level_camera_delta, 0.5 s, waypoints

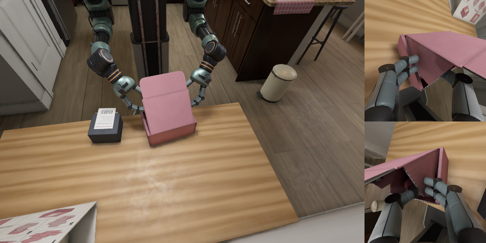R -128 588 493, 63 70 -32, -76 47 -45, 0, tips 0 -11 145, 12 5 146, -12 6 146. L 64 587 540, -43 70 -57, -87 -48 7, 27, tips 0 23 145, 12 -21 147, -12 -21 147. Base. Camera 1506, 5 81 59, 100 -6 0

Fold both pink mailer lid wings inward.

R500501500500499499500t500527483i500485493m500484493 L515472522494507500499t500500500i500500500m500501500 B500500500
